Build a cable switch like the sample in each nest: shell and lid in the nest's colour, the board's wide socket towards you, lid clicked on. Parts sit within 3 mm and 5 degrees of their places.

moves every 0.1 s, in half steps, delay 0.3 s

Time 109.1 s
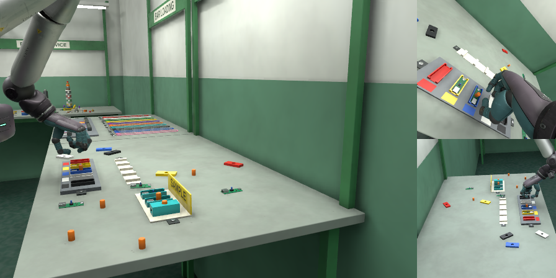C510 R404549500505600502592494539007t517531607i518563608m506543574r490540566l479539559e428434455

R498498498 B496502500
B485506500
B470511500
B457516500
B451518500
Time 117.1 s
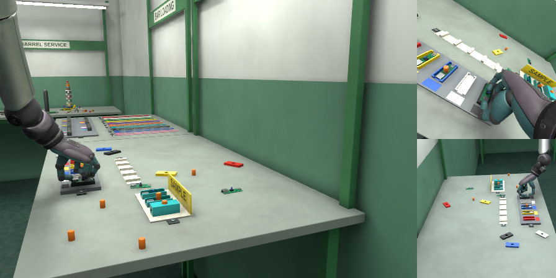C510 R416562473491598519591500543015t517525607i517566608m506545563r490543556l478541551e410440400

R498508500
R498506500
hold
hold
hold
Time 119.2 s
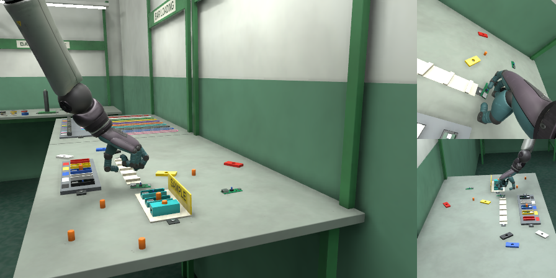C510 R451556474494599512597503525023t516521607i517573607m506544574r490541564l478539558e407429417

hold
hold
hold
R496502498
R496506498500500498500
R498514498
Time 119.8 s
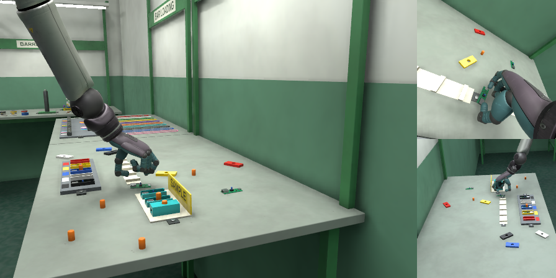C510 R455560474495599511597502523023t516521607i517573607m506544574r490540566l478539559e409431421

R498520498
R500524498
R498524498
R498518498
R498512498
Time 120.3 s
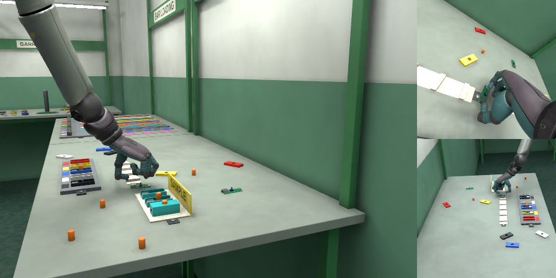C510 R455562474496599511597502523023t516521607i517573607m506544574r490540566l478539559e411434420

hold
hold
hold
R498502500t501505499i501495500
R498504500502500500500
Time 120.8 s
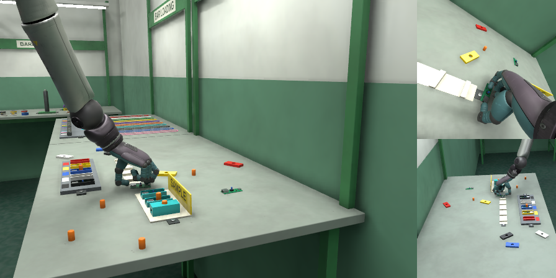C510 R455566474496599511597502523023t516521607i517573607m506544574r490540566l478539559e413438419

Ri500495500
R498500498t500502500i500495500
Rt499497500
Rt499499500i500499500
Rt500502499i500498499m500500498r500500498l501500498
R498496498m500500497r500500497
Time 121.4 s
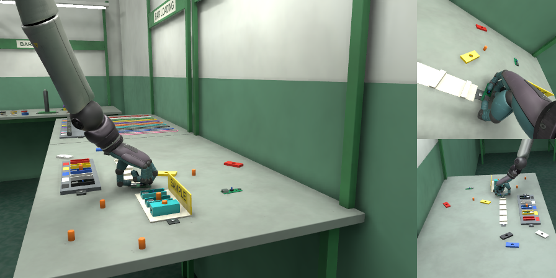C510 R455567474496599512597502523015t517525606i517567608m506544574r490540566l478539559e414439419

R498478498t501504500i501496499m500500497l501500497
R492456500500498500500m500500497r500500497
R466436509502494502500t500504499i501494498m500500497r500500497l500500498
R434430519504488502500t500505498i501493498m500500497r500500497l500500498
R397448528506484504500t500506497i501492497m500500497r500500497l500501498
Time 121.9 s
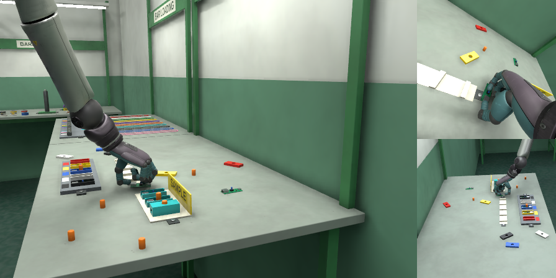C510 R455565474496599512597502523015t517525606i517567608m506544571r490540563l479540557e413438419

R375470533508484504500e478478478
R361488539508484506500m500500497r500501497l500501498e494498480
R359498541508484506500
R365504539506482504500
R379512533506484504500m500501498r499501499l500501498
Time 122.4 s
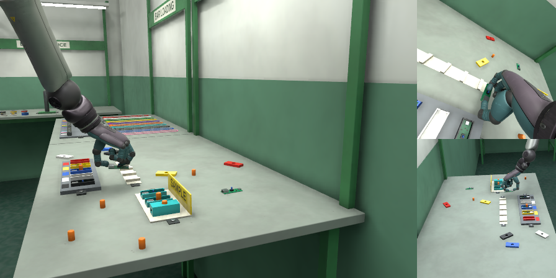C510 R436554480492599515595503532015t517525607i517567608m506544566r490540559l479540554e405426418

R418524522
R454534511502494504500
R482528504t499506498r500501499
R494514500
hold
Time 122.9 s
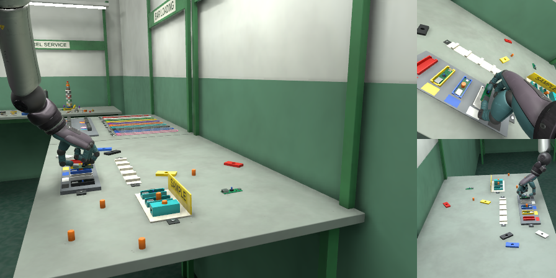C510 R411557487488598517591504542015t518525607i517567608m506545563r490541557l478542551e409431418

hold
hold
R498504498502502496500
R498508498502502494500
R496510500502502494500
R498506500
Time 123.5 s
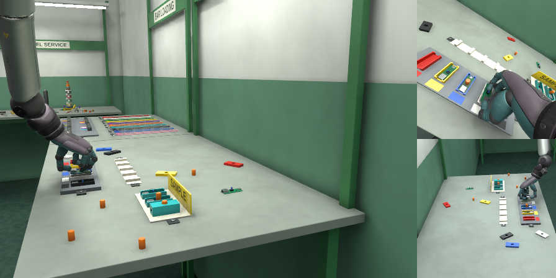C510 R410559488486598517590505543015t517525607i517567608m506545563r490542556l478542551e412435419

R498504500
R500502500502500498500
R500504498504500494500
R498504496506500490500e514532482
R496504496506500490500
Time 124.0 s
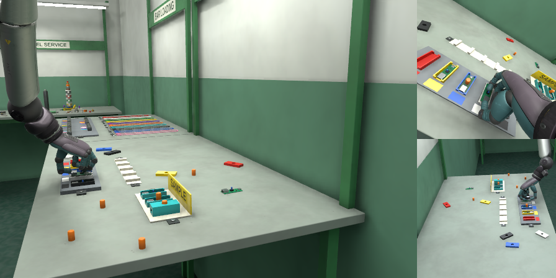C510 R410561488490598518591502542015t517525607i517567608m506545563r490542556l478542551e414439419

R498502496
R498504496504500496500
R498508498
R498510498504502498500
R498508498
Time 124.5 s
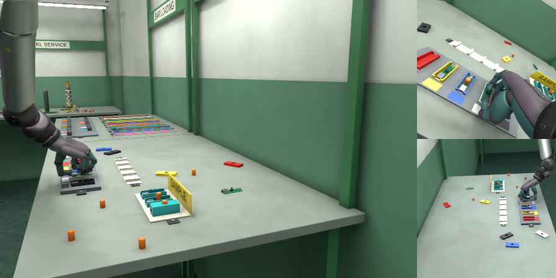C510 R410562488495597522591496542015t517525607i517567608m506545563r490542556l478542551e416444416

R498506498
hold
hold
R498498498
R498490498498500502500
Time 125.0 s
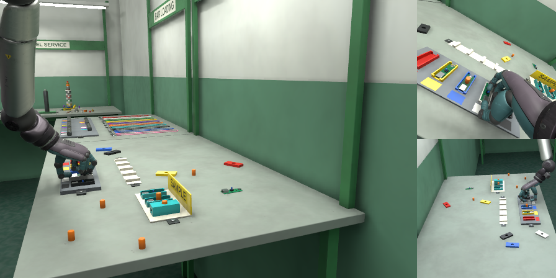C510 R410563488496597524591493541015t517525607i517567608m506545563r490542556l478542551e418448415

R498480500494500508500
R496474502490498512500
R496478502492498510500
hold
R498494498498500502500
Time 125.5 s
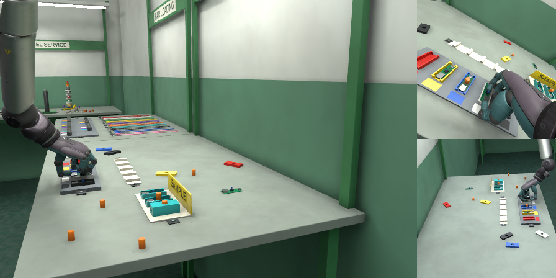C510 R410562488494597522591497541015t517525607i517567608m506545563r490542556l478542551e416445415

hold
hold
R498500498496500498500
R498500500476500490500e486472574
R498498502456500481500
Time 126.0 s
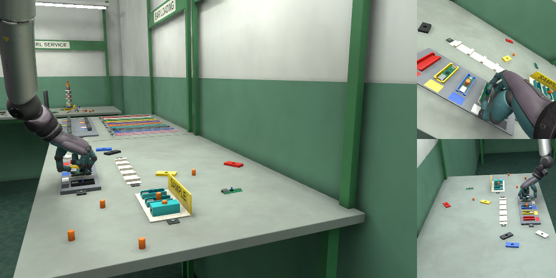C510 R410560488490598519591501542015t517525607i517567608m506545563r490542556l478542551e413438418

R498500504460500483500
R498504502476500490500
R500506498
R500506496
hold
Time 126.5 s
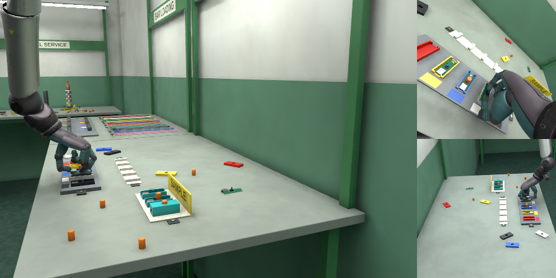C510 R410560488498600499591502541015t517525607i517567608m506545563r490542556l478542551e410432434

R500502500500500498500
R500502498502500494500
R498504498506500490500
R496504496506500492500
R498504496506500494500
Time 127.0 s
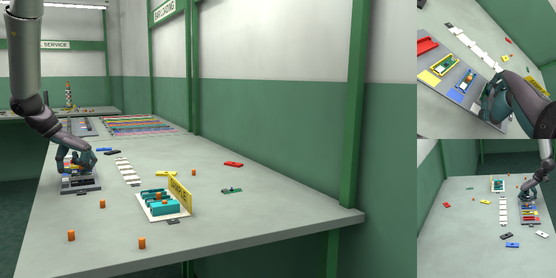C510 R410561487499600497591502541015t517525607i517567608m506545563r490542556l478542551e410433438

R498504496504500496500
R498508498504500498500
R498508498
R498508498
hold
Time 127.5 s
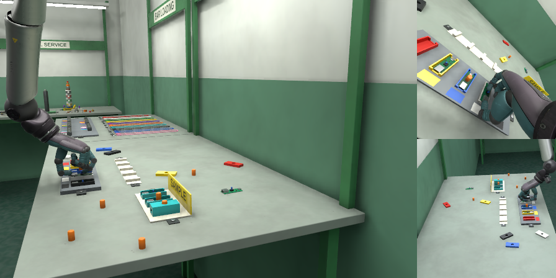C510 R410562487504600500591496541015t517525607i517567608m506545563r490542556l478542551e412436437

R498502498
hold
hold
hold
hold
hold
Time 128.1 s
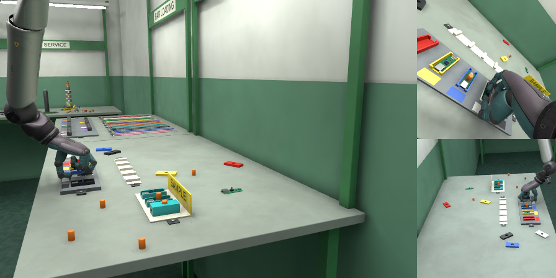C510 R410564487505600501591495541015t517525607i517567608m506545563r490542556l478542551e414439437

hold
hold
Rt499504498i501495498
R498496498t500501500i500499500
R498494498t500498500i500502500
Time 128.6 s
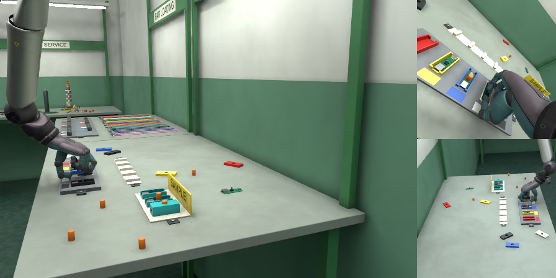C510 R410564487505600501591495541015t517525607i517567608m506545563r490542556l478542551e414439437

R498488498t500496500i500504500
R500470498t499492500i499509499m500500502r500499501l500499501
R508450496t499492500i499510499m500499505r500497503e468446477
R540432489m500500506r500499506l501498505
R578430480i499503500m500500506r500499505l501499504
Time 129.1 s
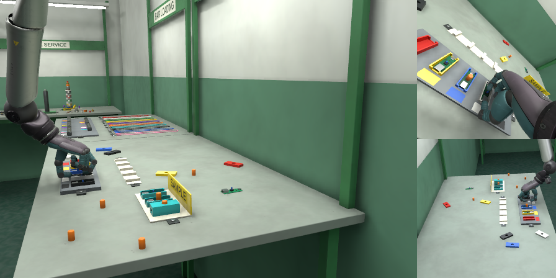C510 R410563487505600501591495541018t517524607i517568608m506545563r490542556l478542551e413438437

R619450470500498502500m500500506l501498504
R643474465m500499505r500500502l501498503
R655490463500496502500r500500502e495496458
R659496461r500500502l500500502e509510470
R659496459500496502500r500500502e514518486
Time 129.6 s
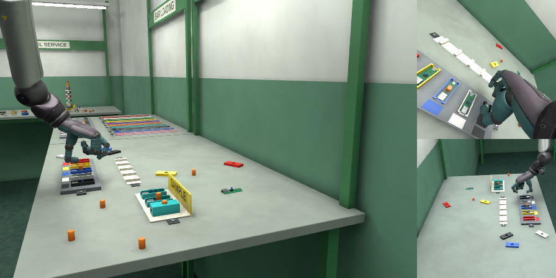C510 R419552485505600501591495541030t516516607i516578607m506544570r490540562l479540555e403423429

R657498461r500500502e520522504
R657496461l500501501e524526522
R657498461500498500500e527532539
R657498463500498500500e533542553
R657498463500498502500e537554559
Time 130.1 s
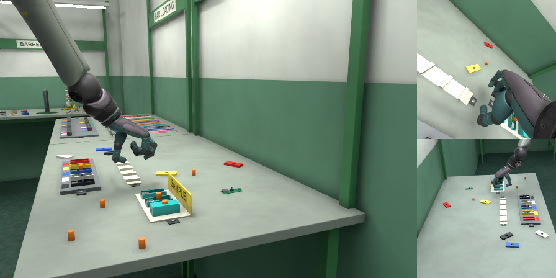C510 R458550476502600501590498544030t516516607i516578608m506543574r490540565l479538558e404424424

R657496465500496500500e543570557
R655502463
R639524465498498500500
R615548470500498500500
R570562481
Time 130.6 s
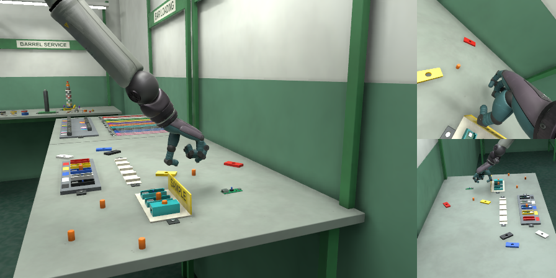C510 R489550469500600501589499545030t516516607i516578608m506543574r490540566l479539559e411434435

R534560491
R508538496
R500518498
hold
hold
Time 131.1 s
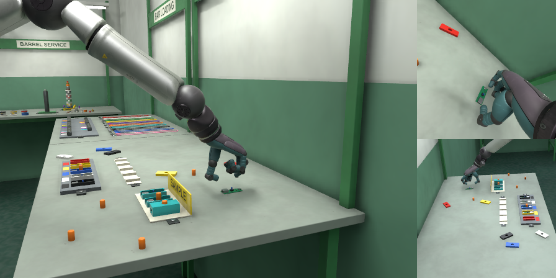C510 R516560463499600500588501547030t516516607i516578608m506543574r490540566l479539559e421457439

hold
hold
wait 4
R498508498t501505499i501495500
R498518498
R498522496i501495500
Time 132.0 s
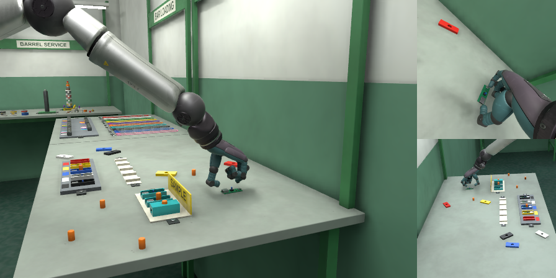C510 R516563463500600500588500547030t516516607i516578608m506543574r490540566l479539559e422459438

R498518496t500503500i500495500
R498510498i500495500
Rt500502500i500495500
Rt501502500i501495500
R498498498t501504500i501495500
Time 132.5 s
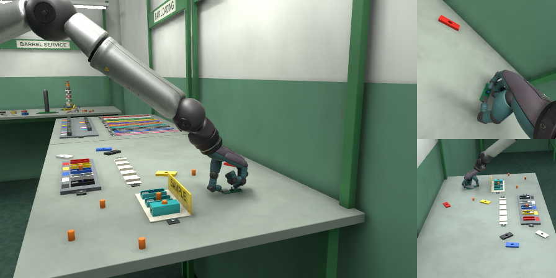C510 R516566463500600500588500547021t516521606i517571608m506543574r490540566l479539559e423461438

Ri501495500
Rt500499500i500499500
Rt500502499i500497498m500500499r500501499
R498496498t500504499i500496498m500500497r500500497l500500498
R496476498t500504499l501500497
R490452502t500504499i501494498m500500497r500500497
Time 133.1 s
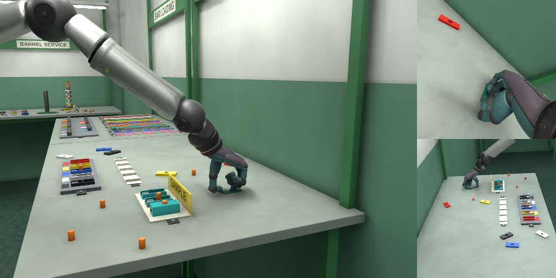C510 R516567463500600500588500547016t517524607i518566608m506543574r490540566l479539559e423462438

R462432519502500502500t500505498i501493497m500500497r500500497l501501498
R427428538504500504500m500500497r500500497l500500498
R391446558504500504500
R369470569504502504500t500506497i502492496m500500497r500500497l500500498
R358490575506502504500
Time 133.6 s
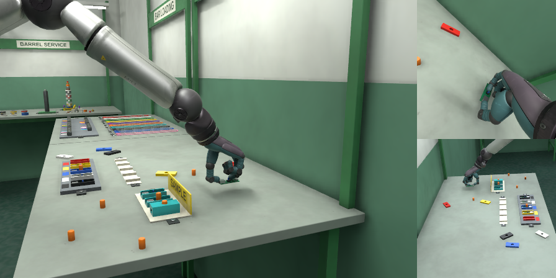C510 R514560464500600501588500547015t517525607i517566608m506544570r490540562l479539556e421455438

R356498575506502506500m500500497r500501497l501501498
R356500575506502506500
R354498575506500506500t499505497m500501497l500501498
R354498577506500506500
R356498575506502506500r499501499e482476498
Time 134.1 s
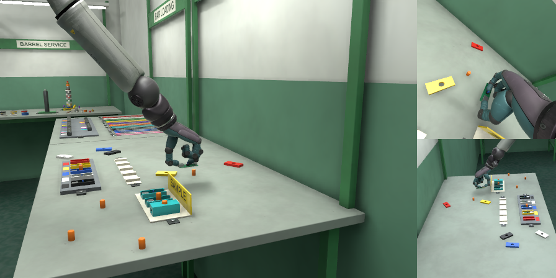C510 R484554480497600505589501545015t518525607i518566608m506544565r490540558l479540553e412435438

R356500577506502504500e486484506
R356500575506502504500e490490512
R356498575506500504500i501492497r500502499l500501499e489492526
R356498575506500506500e491496536
R354498575506500506500e491500546
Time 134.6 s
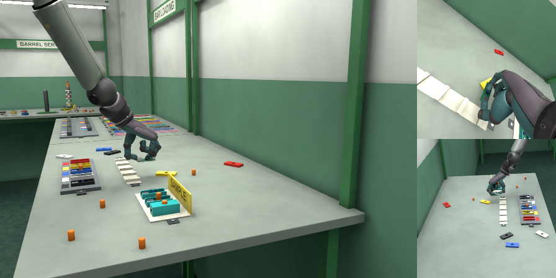C510 R452554498493599509590502544015t517525607i518566608m506545563r490541557l478541551e407428437

R356500575506502506500e491506556
R356500575506502504500e491510566
R356500575506502504500e488516574
R362502573506502504500e486522578
R375510565504500504500e488528576
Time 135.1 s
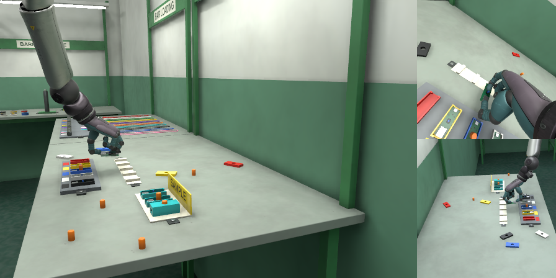C510 R420554516490598514590503543015t517525607i518567609m506545563r490543556l478542550e404427445

R411524544502500504500
R450534523502500502500
R480528508
hold
hold
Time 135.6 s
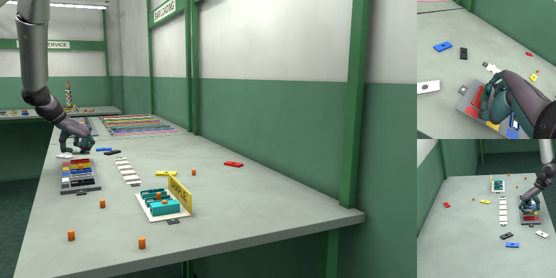C510 R394556530487598517590505543015t517526607i518567609m506545563r490543556l478542550e402432461

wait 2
R500504500500504500500
R500508500500506500500
R498508500500506500500
R498506500
R500504498500502498500
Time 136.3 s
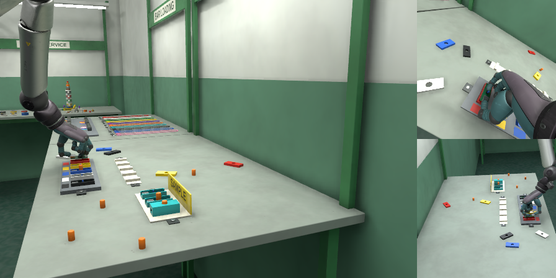C510 R393559531487598518591505542015t517526607i518567609m506545563r490543556l478542550e403437465

R502502498500500496500
R500502498502500494500
R498504496506500492500
R496504496506500492500
R498504494506500494500
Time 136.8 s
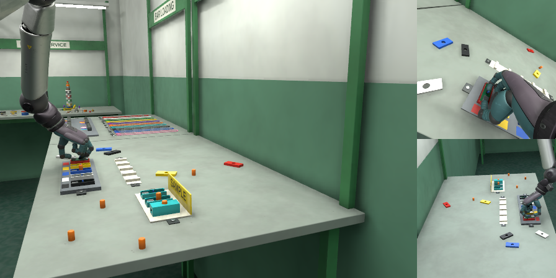C510 R393561531488598518592504540015t517526607i518567609m506545563r490543556l478542550e404438466

R498504496504500496500
R498508496504500498500
R498508498
R498508500
hold
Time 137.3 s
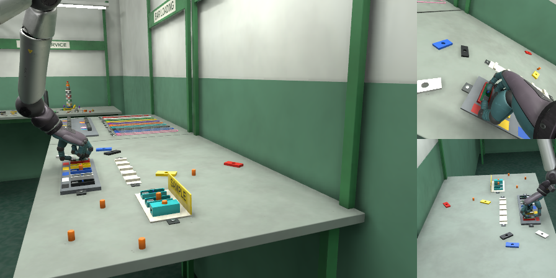C510 R393562530493597521592498540015t517526607i518567609m506545563r490543556l478542550e405441467

hold
hold
R498498498t500503499i501493497
R498496498t500501500i500497499
R498494498t500499500i500501500
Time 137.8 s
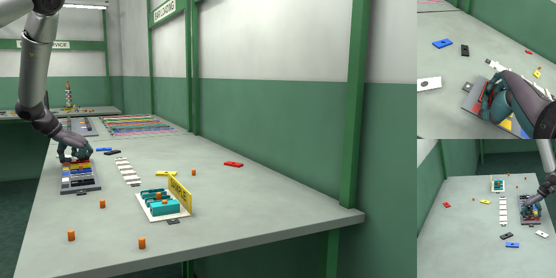C510 R393564531493597522592497540015t517526607i518567609m506545563r490543556l478542550e406443468

R498488498t500497500i500503500
R500474492500500498500t499495500i499506500
R504458480t499496500i499507500m500499505r500499502l500499501
R517456444498500498500i499504499m500500506r500498506l501498505
R532464405496498498500m500500506r500499505l500498504
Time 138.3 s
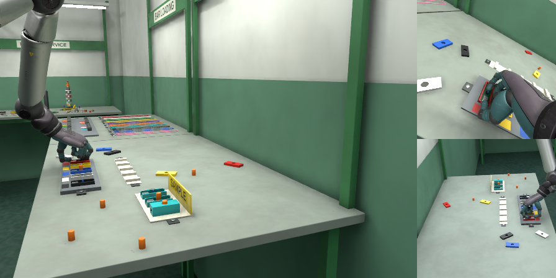C510 R393563531493597522592497540016t517525607i518567609m506545563r490543556l478542550e405442467

R545480373494498498500m500500506r500499503l501499506e512456404
R549490357492498496500m500499505r500498504e516466392
R551496351492498496500l501499504
R549498351492498496500m500500502r500499503l500500502
R551498351r500500502
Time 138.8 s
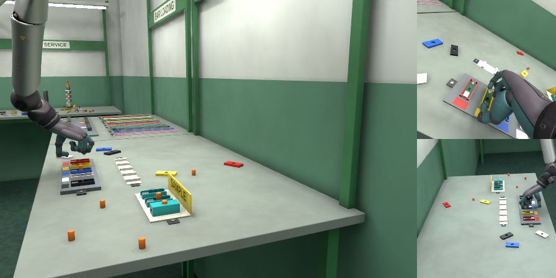C510 R398556517494598520591497541023t516520607i517573608m506544570r490541561l478540555e405432455

R549500351494498498500l500500501
R551500349494498496500r500501501
R551500349492498496500
R551498351492498496500e459486367
R551498351492498496500
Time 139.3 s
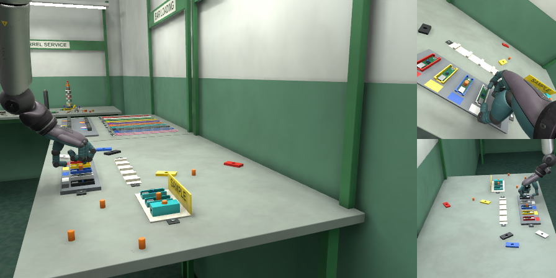C510 R410555484497599515591496542023t516520607i517573608m506544574r490539565l478539559e406426428

R551498349494498496500
R551498349494498496500
R551500349494498496500
R551500349492500496500
R551500349492500496500
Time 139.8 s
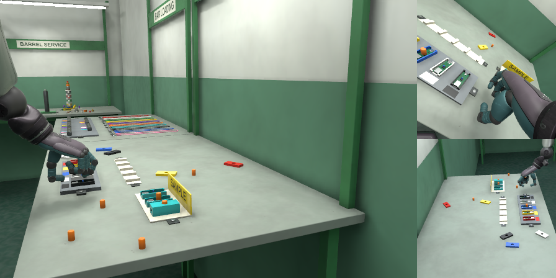C510 R422555450500599510590496544023t516520607i517573608m506544574r490540566l479539560e397423399

R551500353492498496500
R549504359494498496500
R543510371494498496500
R528524409
R515532448
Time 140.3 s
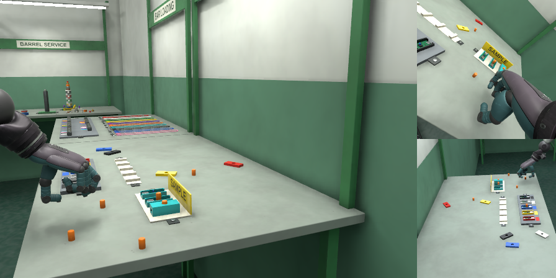C510 R434556417502600505589496545023t516520607i517573608m506544574r490540566l479539560e378428372

R504528484
hold
hold
hold
hold
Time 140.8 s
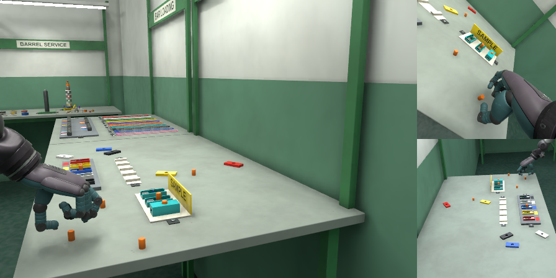C510 R440560399504600503589495546023t516520607i517573608m506544574r490540566l479539560e366442355

hold
hold
R500498502
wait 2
R498500502
hold
